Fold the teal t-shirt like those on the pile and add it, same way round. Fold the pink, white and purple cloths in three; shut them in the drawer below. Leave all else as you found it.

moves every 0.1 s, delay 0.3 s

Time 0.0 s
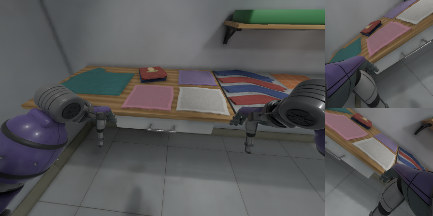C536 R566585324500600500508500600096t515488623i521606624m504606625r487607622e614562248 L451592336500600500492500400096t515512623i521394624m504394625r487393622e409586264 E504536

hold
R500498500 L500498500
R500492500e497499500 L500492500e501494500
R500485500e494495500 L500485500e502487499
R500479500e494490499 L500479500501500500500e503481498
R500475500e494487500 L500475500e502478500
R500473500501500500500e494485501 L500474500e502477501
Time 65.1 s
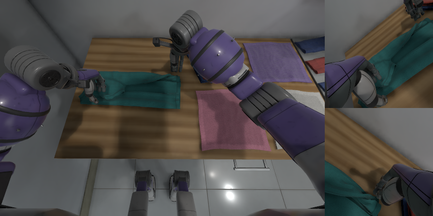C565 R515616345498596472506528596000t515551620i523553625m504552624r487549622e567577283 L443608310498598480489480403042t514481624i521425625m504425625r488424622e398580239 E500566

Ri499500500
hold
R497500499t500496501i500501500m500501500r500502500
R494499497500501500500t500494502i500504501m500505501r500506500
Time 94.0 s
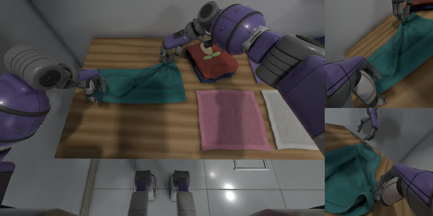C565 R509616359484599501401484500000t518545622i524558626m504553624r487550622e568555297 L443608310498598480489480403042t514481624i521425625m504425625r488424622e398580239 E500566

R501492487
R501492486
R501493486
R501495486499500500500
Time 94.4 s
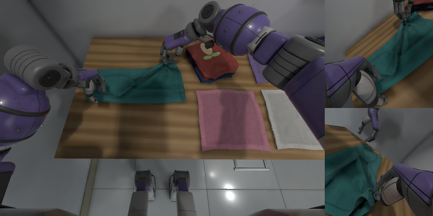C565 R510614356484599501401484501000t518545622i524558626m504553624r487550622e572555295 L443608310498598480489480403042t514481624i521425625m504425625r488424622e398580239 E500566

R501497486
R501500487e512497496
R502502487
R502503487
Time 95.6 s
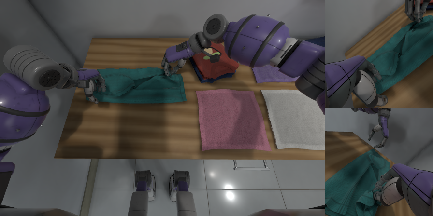C565 R511614340486599500401486501000t518545622i524558626m504553624r487550622e588555288 L443608310498598480489480403042t514481624i521425625m504425625r488424622e398580240 E500566

R500507493
R501506494
R501506495
R501506495
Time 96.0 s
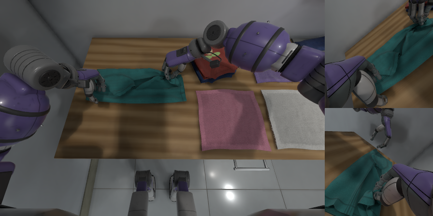C565 R511617337486599500401486501000t518545622i524558626m504553624r487550622e590556286 L443608310498598480489480403042t514481624i521425625m504425625r488424622e398580240 E500566

R500506496500500499500
hold
R500501499
hold
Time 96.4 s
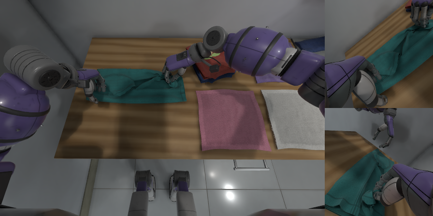C565 R512619334486599500401486501000t518545622i524558626m504553624r487550622e591557285 L443608310498598480489480403042t514481624i521425625m504425625r488424622e398580240 E500566

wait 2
R500497504
R500494508500500499500
R499491510500500498500
R499490511500500497500
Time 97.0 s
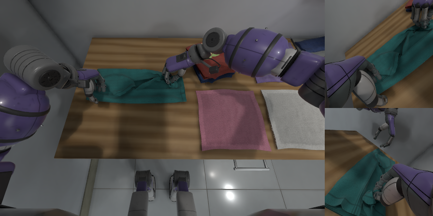C565 R512620334486599500401486501000t518545622i524558626m504553624r487550622e591557285 L443608310498598480489480403042t514481624i521425625m504425625r488424622e398580240 E500566

R499491511500500497500
R499493511500500496500e492490509
R499496510500500496500
R498497509500500497500
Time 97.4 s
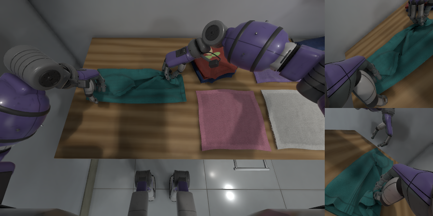C565 R512617338489599500401489501000t518545622i524558626m504553624r487550622e589555287 L443608310498598480489480403042t514481624i521425625m504425625r488424622e398580240 E500566

R500500507500500497500
R500501506500500497500
R500504505500500497500
R500505504500500497500
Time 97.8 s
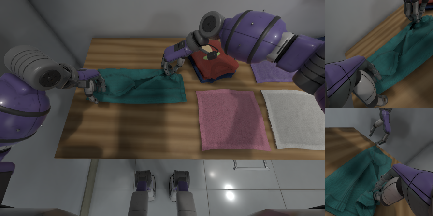C565 R512615342494600500400494501000t518545622i524558626m504553624r487550622e585553290 L443608310498598480489480403042t514481624i521425625m504425625r488424622e398580239 E500566

R500505503500500497500
R500505501
R501503500t500516492i496485494m500496498r500502500
Rt498501499i497493497m500502500r500506500
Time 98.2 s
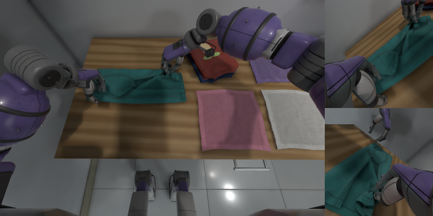C565 R512616344498600500400498501000t518545622i524558626m504553624r487550622e582552292 L443608310498598480489480403042t514481624i521425625m504425625r488424622e398580239 E500566

R501500499t497490502i498500499m500506501r500507500
R501500498t498489503m500506502r500507500
R501500498t498486502i499504500m500508501r500507500
R501500498t500493501i500503501m500504501r500504500
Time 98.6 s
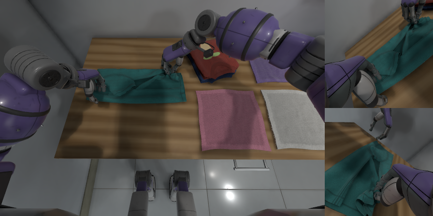C565 R512617344500600500400500501000t517545622i522559626m504553624r487552622e582552293 L443608310498598480489480403042t514481624i521425625m504425625r488424622e398580240 E500566

R501500498t500495500i500505500m500505500r500506500
Rt500499500i500502500m500502500r500503500
R501499499t500496500i500505500m500505500r500505500
R501499499t500498500i500502500m500502500r500502500
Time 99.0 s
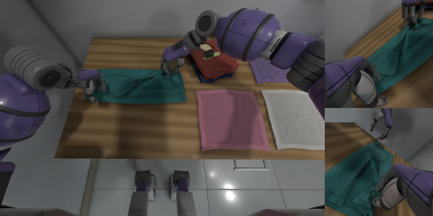C565 R512617344500600500400500501015t515531625i521561625m504562625r487561622e583552292 L443608310498598480489480403042t514481624i521425625m504425625r488424622e398580240 E500566

R501500498t500495500i500506500m500505500r500505500
R501500498t500498500i500502500m500501500r500502500
R501500499500500499500t500494500i500506500m500505500r500506500
R501499499t500498500i500502500m500502500r500502500
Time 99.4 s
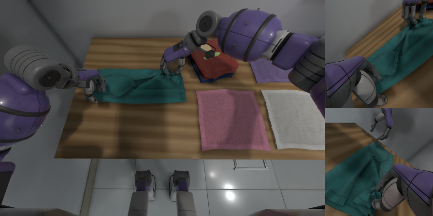C565 R513617343500600500400500501022t515528625i521565625m504566625r487566622e583552292 L443608310498598480489480403042t514481624i521425625m504425625r488424622e398580239 E500566

Rt500494500i500506500m500506500r500506500
R501500498i500504500r500504500
R501500499
hold
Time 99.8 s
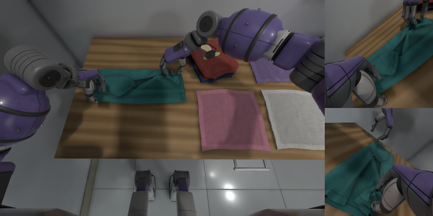C565 R513617343500600500400500501032t515523624i521570625m504570625r487571622e584552292 L443608310498598480489480403042t514481624i521425625m504425625r488424622e398580239 E500566

hold
hold
R501497500500500502500t501500500i500499500r500499500
R501492500500500504500t501501500m500499500
R502489500500500506500
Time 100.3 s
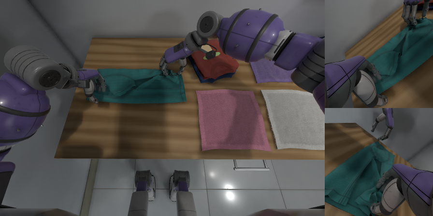C565 R513617342500600500400500501040t514519624i521574625m504574625r487575622e584552291 L443608310498598480489480403042t514481624i521425625m504425625r488424622e398580240 E500566

R502488500500500507500t500501500r500498500
R503489500500500508500t500501500i500499500m500499500r500499500
R503489500500500508500i501500500r500499500
R504493500500500509500t500505500i500498500m500498500
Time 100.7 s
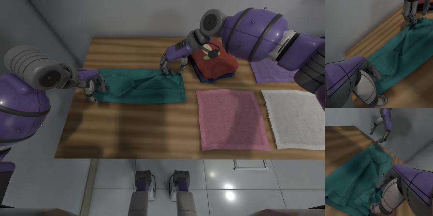C565 R514614342495600500400495501038t515520624i521573625m504574625r487574622e586552290 L443608310498598480489480403042t514481624i521425625m504425625r488424622e398580240 E500566

R506496500500500509500t500501500i499500500m500499500r500499500
R508499500500500509500t500505499i499497499m500498499e507505493
R510499499500500509500t500499500i500499500m500499500r500499500
R513501499500500509500
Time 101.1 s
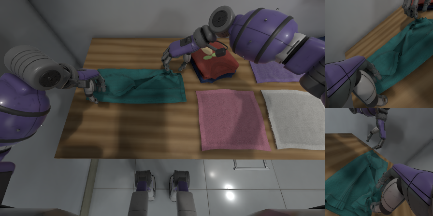C565 R515610342484599500401484501036t515522624i521573625m504572625r487573622e590554287 L443608310498598480489480403042t514481624i521425625m504425625r488424622e398580239 E500566

R515501498500500509500t500499500i500500501r500499500
R517501498500500509500i500499500
R517501498500500508500i500499500r500499500
R517501498500500507500m500499500
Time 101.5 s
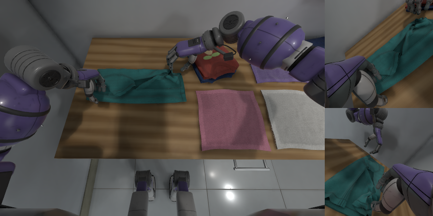C565 R518609342471596501404471500033t515523624i521571625m504571625r487572622e593557284 L443608310498598480489480403042t514481624i521425625m504425625r488424622e398580239 E500566

R517501498500500507500t500499500m500499500r500499500
R515501498500500506500t500504500i500497500m500499500
R513501498500500505500t500501500i500499500
R508500499t500504500i500497500m500498500
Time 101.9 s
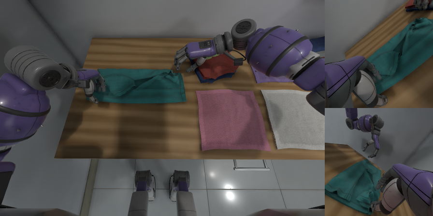C565 R525609341460592501408460500032t515524624i521570625m504571625r487571622e596560279 L443608310498598480489480403042t514481624i521425625m504425625r488424622e398580239 E500566

Rt500499500i500501500m500499500
hold
Rm500501500
hold
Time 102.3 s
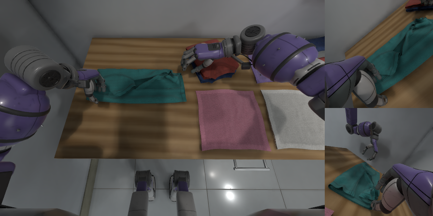C565 R530610340453588501412453500028t515526624i521568625m504569625r487570622e597562276 L443608310498598480489480403042t514481624i521425625m504425625r488424622e398580239 E500566

hold
R496500504500500498500t500502500i500498500m500499500r500499500 L508500503501500500500i500501500m500501500r500501500
R492500508500500495500t500507499i500495499m500497499r500497500 L517500505502501500500t501499500i500502500m500502500r500502500
R490500511499500493500t500501500i500499500m500499500 L524500507503501500500t501494500m500501500
R489500512500500492500t500508498i500495499m500497499r500497500 L527501507504501499500t500498500i500502500m500502500r500502500
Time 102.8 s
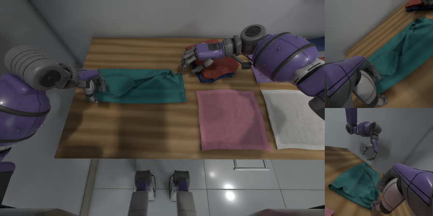C565 R530610340454589501411454500030t515525624i521569625m504569625r487570622e598562276 L443608310498598480489480403042t514481624i521425625m504425625r488424622e398580240 E500566

R488500513500500491500t500499501i500499501m500499501 L529501507505501499500t500496500i500503500
R488501513500500491500t500503500i500498500m500499500r500498500e487489516 L529502507505502499500t500492498i500506499m500504499r500502500
R488501513500500490500t501511497i500493498m500496499 L529502508505502499500t500499500i500501500m500501500
R488501512500500489500t500499500i500499500m500499500r500498500 L529503508506501499500i500500501m500502500r500502500
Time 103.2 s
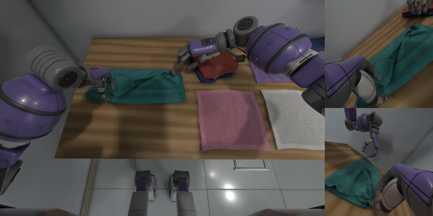C565 R526610345463593501407463501020t515531623i521565625m504567625r487567622e594560281 L453609313498599484487484402036t515478624i521427625m504427625r488427622e403584244 E500566

R487501511500500489500t500502500i500497500m500499500 L528503507506501499500i500499501
R489502509501500489500t499495502i500502501m500499501r500498500 L526505505506502499500t500501500i500501500m500502500r500502500
R490503507501500488500t500501500i500499500m500499500r500498500 L523505504506502499500
R491503505500500489500t501509497i500495498m500496499r500498500 L521505503506502499500t500499500i500502499m500502500r500502500
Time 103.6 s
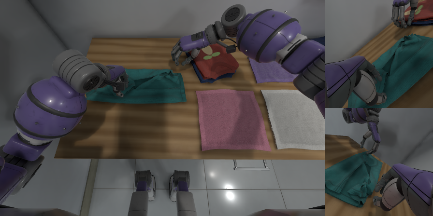C565 R521610350477597500403477501014t516534623i521562625m504564625r487565622e588555288 L466609316499600492485492401032t515476624i521429626m504429625r488429622e411589248 E500566

R493504502500500492500t500499500i500501500m500499500 L517506501505501499500t500496499i500503499m500501500r500501500
R495506500t500504499i500498499m500498499 L515508500504501499500t500499500i500501500
R496508500t501509497i500495499m500497499 L512511500t500496499i500502500m500501500
R497510500500500499500t502516494i500491497m500496498 L510513500t501490498i500505499m500503499
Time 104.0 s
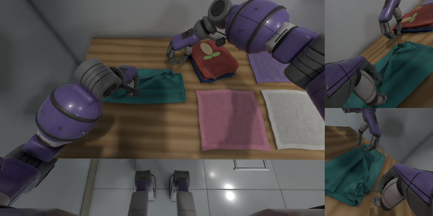C565 R518612353492600500400492501008t516537622i521559624m504562625r487562622e581552293 L475612318500600501482501402029t515476624i521431625m504431625r488431622e417592249 E500566

R497512500i500493498m500496499 L508515501t500501500i500499500m500500501
R497512499500500500500t498488504i500506502m500502501 L507516501m500499501
R498511499m500503502 L505516500t499506502
R499509500t499488504m500503502 L503513499
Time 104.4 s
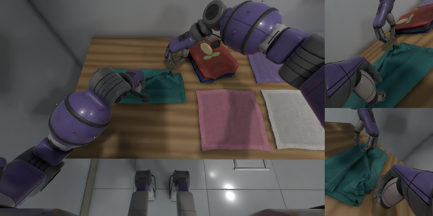C565 R516615353495600500400495501000t517545620i521555623m504559623r487562622e579552294 L480616318501600503482503402019t516468623i521435624m504433624r488431622e420594247 E500566

R500505498 L502508499
R500502496i500501500m500501500r500501500
R500500494
R500500493t500499500i500501500m500501500e507497498 Lt501500500
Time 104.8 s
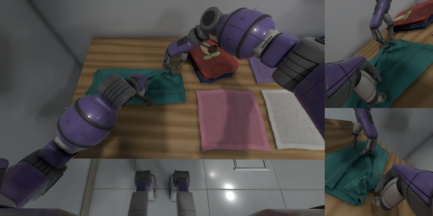C565 R516620353495600500400495501013t515533624i521561625m504561625r487562622e577555294 L482622318501600503482503402028t515474625i521432625m504432626r488431622e422596245 E500566

R501500493
R501500493 Lt501501500
R501501491
R501500491t500499500i500501500m500501500r500501500 Lt501501500
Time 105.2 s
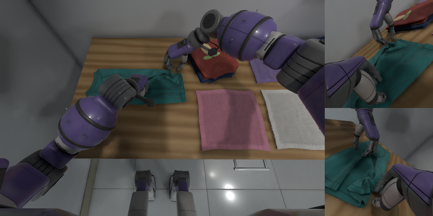C565 R516620350495600500400495501015t515532624i521562625m504562625r487563622e579555293 L482622318501600503482503402028t514474625i521432625m504432626r488431622e422596245 E500566

R500500490
R501501490
R501501489 Lt501501500
R501500489
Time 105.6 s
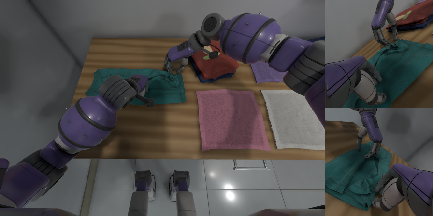C565 R516620347495600500400495501017t515531624i521563625m504563625r487563622e582555291 L482623318501600503482503402028t515475624i521432625m504432626r488431622e422596245 E500566

R501500489 Lt502501500
R501501488t500499500i500501500m500501500r500501500
R501502487
R501501487
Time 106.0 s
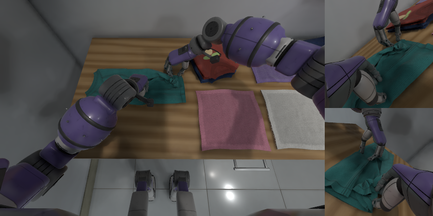C565 R516620342495600500400495501018t515530624i521563625m504563625r487564622e586555289 L482623318501600503482503402028t515475624i521432625m504432626r488431622e422596245 E500566

R501501487
R501501487m500501500e509496496 Lt500501500
R501501486
R502500486t500499500i500501500r500501500
